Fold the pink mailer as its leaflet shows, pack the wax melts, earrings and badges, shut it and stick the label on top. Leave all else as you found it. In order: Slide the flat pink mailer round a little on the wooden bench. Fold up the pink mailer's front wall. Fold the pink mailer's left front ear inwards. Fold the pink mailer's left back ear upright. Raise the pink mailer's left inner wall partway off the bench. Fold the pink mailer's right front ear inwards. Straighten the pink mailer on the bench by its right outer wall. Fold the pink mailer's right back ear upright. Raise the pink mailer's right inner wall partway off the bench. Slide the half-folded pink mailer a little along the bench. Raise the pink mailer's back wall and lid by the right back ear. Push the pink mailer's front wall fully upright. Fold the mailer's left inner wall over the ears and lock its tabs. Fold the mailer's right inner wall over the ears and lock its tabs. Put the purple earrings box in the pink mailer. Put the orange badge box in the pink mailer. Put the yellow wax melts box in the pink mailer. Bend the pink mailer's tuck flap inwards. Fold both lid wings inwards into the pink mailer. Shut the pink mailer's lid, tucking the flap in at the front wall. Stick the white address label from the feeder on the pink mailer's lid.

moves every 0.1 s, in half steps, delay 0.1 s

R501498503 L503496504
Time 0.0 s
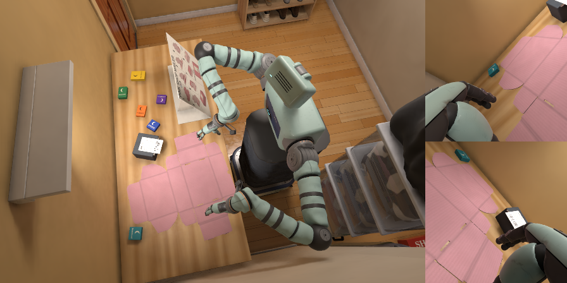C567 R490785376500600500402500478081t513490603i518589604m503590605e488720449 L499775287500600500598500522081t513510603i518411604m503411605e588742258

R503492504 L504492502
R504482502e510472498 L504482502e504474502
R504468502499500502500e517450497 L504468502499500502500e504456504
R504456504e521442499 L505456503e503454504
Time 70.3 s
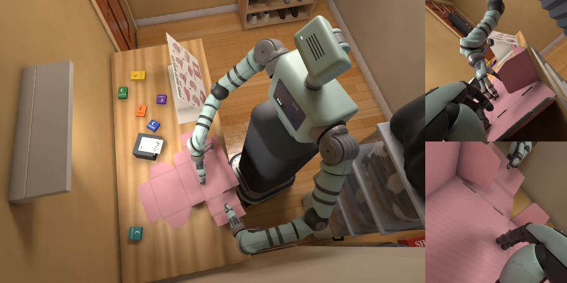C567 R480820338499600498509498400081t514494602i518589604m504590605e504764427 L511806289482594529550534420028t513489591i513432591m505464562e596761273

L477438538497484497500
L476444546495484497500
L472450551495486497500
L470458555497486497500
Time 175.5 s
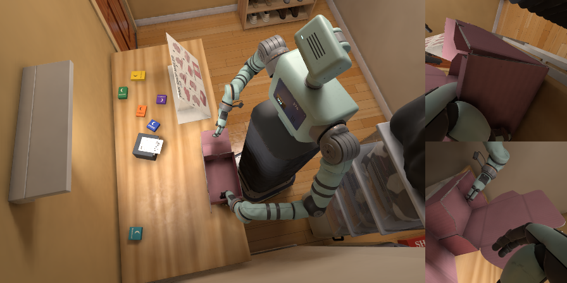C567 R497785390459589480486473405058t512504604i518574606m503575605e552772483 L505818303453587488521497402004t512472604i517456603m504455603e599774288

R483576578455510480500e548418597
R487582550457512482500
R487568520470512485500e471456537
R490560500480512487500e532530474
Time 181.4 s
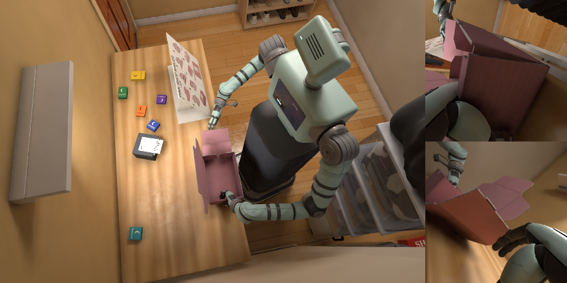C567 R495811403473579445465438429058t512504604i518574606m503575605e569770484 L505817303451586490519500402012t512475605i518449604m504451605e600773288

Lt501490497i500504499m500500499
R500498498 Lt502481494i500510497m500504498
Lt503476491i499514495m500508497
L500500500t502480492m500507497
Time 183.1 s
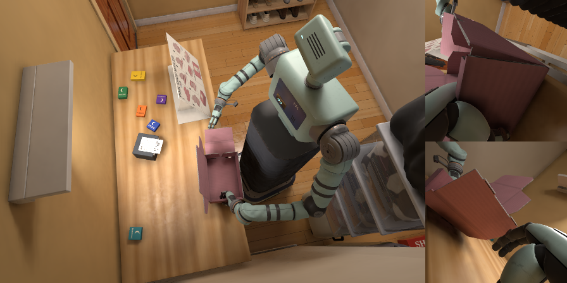C567 R495811403473579445466438429058t512504604i518574606m503575605e568770484 L505818303452587491519500402005t510470603i517453604m504452605e599773287

L497524497m500502498
Lt504487496
hold
hold
R509448506 L498526498
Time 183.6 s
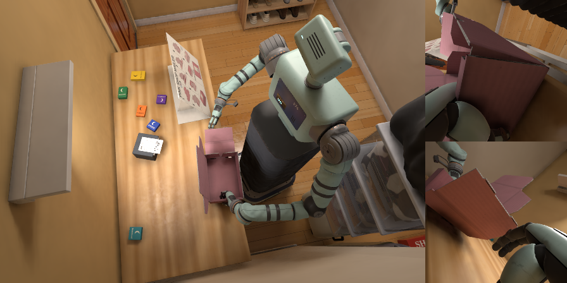C567 R495811403473579445466438429058t512504604i518574606m503575605e568770484 L505818303452587491519500402005t510470603i518453604m504451604e599773287

R522400511505498497500
R527394490510494494500e459432573
R522404466513490495500e477482520
R515418442518490494500
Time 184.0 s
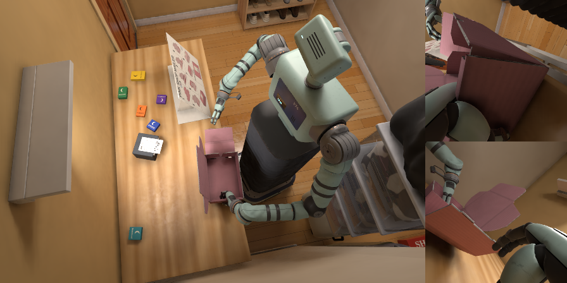C567 R500795404475581447466442426058t512504604i518574606m503575605e564760497 L505818303452587491519500402005t510470604i518453603m504451604e599773287

R512438408523490491500
R504458386525490489500e416582396
R500480377527490490500e400572376
R499494373526490491500e394552366
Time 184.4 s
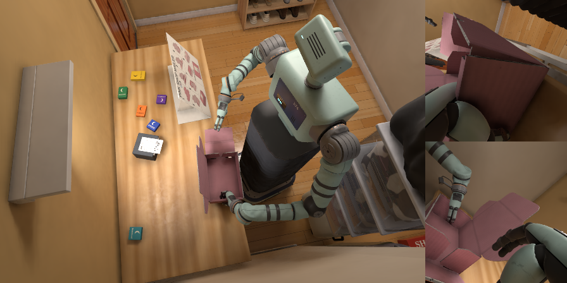C567 R503781383485591462470459414058t512504604i518574606m503575605e547776475 L505818303452587491519500402005t510470604i518453603m504452604e599773287

R500500371524488491500e397532363
R501502373525488489500e406514359
R502502371527488490500e419496355
R499520383526486491500
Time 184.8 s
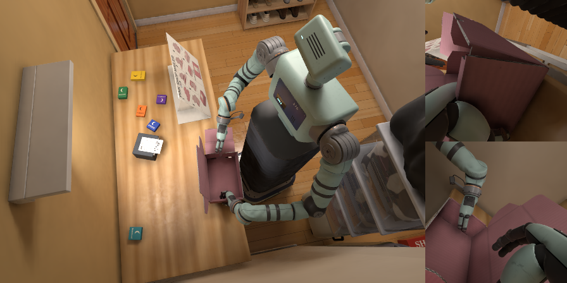C567 R504782356493598479475478406058t512504604i518574606m503575605e527780443 L505818303452587491519500402005t510470604i518453603m504452604e599773287

R495558411524480493500
R494590435522478495500e465480455
R492604451515482495500e462478477
R491608467509490496500e480488489
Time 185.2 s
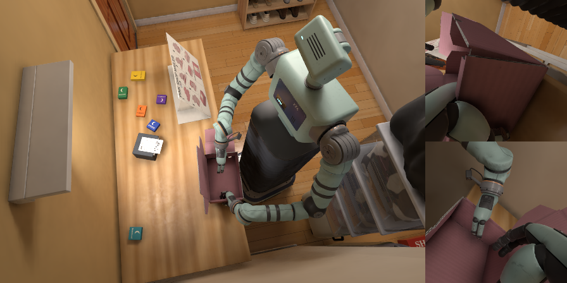C567 R504793340498600495487495401058t512504604i518574606m503575605e520776431 L505818302452587491519500402005t510470603i518453604m504451604e599773287

R493612486505496497500
R497594497
R498550502
hold
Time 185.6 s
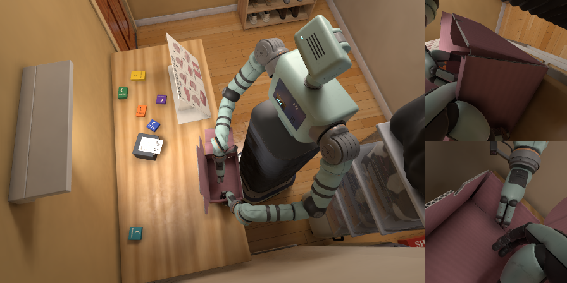C567 R503816335500600500492500400058t512504604i518574606m503575605e519776429 L505818302452587491519500402005t510470603i518453604m504451604e599773287

hold
hold
R498502498500500500500
hold
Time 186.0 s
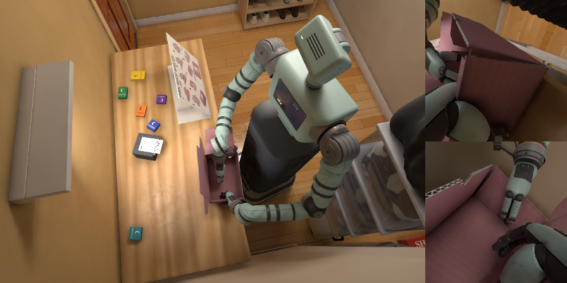C567 R503816336500600500492500400058t512504604i518574606m503575605e519776429 L505818302452587491519500402005t510470603i518453604m504451604e599773287

R496506499
R496510499
R497512497
R498512498
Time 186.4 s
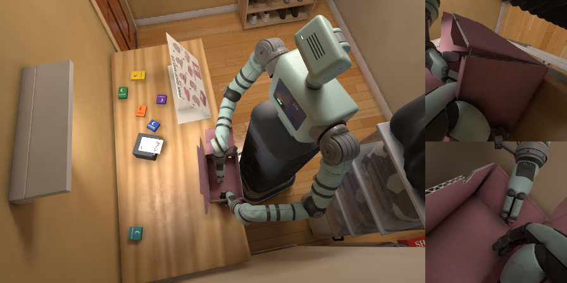C567 R503818336500600500492500400058t512504604i518574606m503575605e519776429 L505818302452587491519500402005t510470604i518453604m504451604e599773287

R498512498
R497512497
R497512497t501500500
R497514497
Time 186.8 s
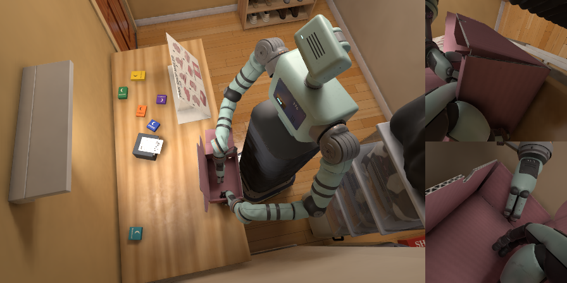C567 R503820336500600500492500400058t513504604i518574606m503575605e520776429 L505818303452587489520499402005t510471604i518454603m504452604e599773288

R497514497
L497526493
L497528493
hold
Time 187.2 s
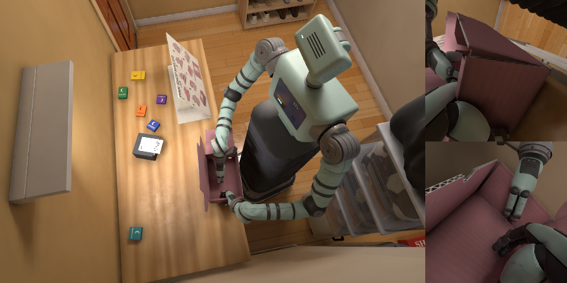C567 R503820336500600499492499400058t513504604i518574606m503575605e520776429 L505818303452587489520499402005t510471604i518454603m504452604e599773288

hold
R497518497 L497528493505506505500t504485494i499505498m500503499
R497520497t500501501 L497526497503512507500t504484494i499506498
R497522497 L496524501499516506500t505483494m500504499
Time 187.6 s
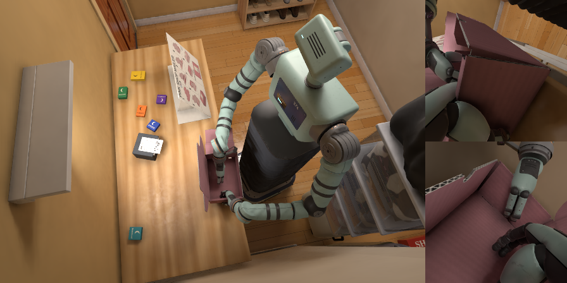C567 R503820336500600499492499400058t513503604i518574605m503574605e520776429 L505818303452587489518497402005t510471604i517454603m504453604e599773287

Lm500503499
Ri500502500
L496524499505506505500
Rt501503500i501503499m501503501
